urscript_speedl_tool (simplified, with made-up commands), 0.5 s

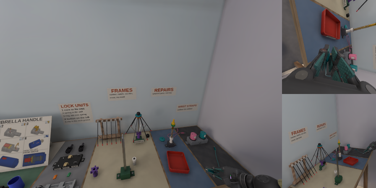R 403 599 380, -31 65 69, 30 -62 72, 10. Base. Camera 708, 0 33 94, 100 0 0

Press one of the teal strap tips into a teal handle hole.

speedl(in_tool([0.051, 0.000, -0.015, 0.06, -0.06, -0.71]), a=5)
rq_move(254)
set_base([0.000, 0.000, 0.000])
